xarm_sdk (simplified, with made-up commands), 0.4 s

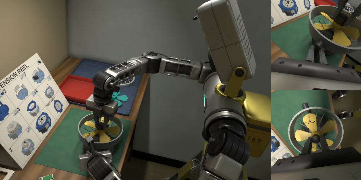R 475 56 991, 0 0 -100, -99 10 0, 26. L 479 147 916, 42 -71 -57, -86 -51 0, 12. Base. Camera 259 761 1670, 12 -82 -56, -97 -22 12
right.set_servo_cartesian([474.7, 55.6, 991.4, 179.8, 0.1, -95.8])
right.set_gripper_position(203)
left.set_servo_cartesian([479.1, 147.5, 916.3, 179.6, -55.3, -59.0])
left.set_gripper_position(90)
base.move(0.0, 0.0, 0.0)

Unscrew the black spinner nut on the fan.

right.set_servo_cartesian([475.5, 55.7, 991.5, 179.8, 0.1, -47.2])
right.set_gripper_position(0)
left.set_servo_cartesian([478.8, 148.2, 914.4, 180.1, -54.9, -59.5])
left.set_gripper_position(0)
